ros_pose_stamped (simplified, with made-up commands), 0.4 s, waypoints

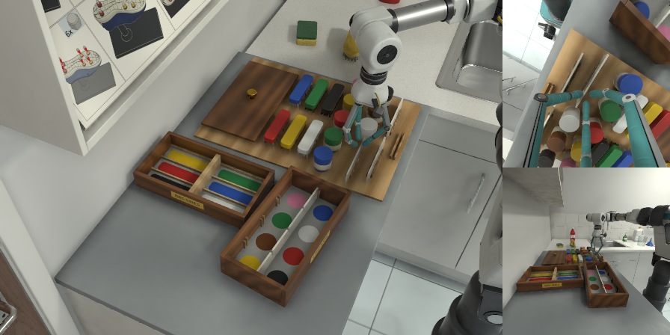R 332 -359 71, 0 0 -100, 99 -15 0, 15, tips 0 -14 199, 12 7 199, -12 7 199. Base. Camera 301 682 1087, 20 -64 -74, -96 -29 0
pose: {position: {x: 0.3315, y: -0.3589, z: 0.0708}, orientation: {x: 0.758, y: 0.652, z: 0.003, w: 0.000}}
gripper: {position: 0.0149}
thumb: {thumb_x: 0.0000, thumb_y: -0.0136, thumb_z: 0.1995}
index: {index_x: 0.0120, index_y: 0.0072, index_z: 0.1991}
middle: {middle_x: -0.0121, middle_y: 0.0067, middle_z: 0.1992}
base: {forward: 0.0000, left: 0.0000, turn_left: 0.000}

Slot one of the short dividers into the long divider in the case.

pose: {position: {x: 0.3296, y: -0.3607, z: 0.0411}, orientation: {x: 0.758, y: 0.653, z: 0.002, w: 0.001}}
index: {index_x: 0.0119, index_y: 0.0078, index_z: 0.1991}
middle: {middle_x: -0.0121, middle_y: 0.0066, middle_z: 0.1993}
base: {forward: 0.0001, left: -0.0003, turn_left: 0.000}
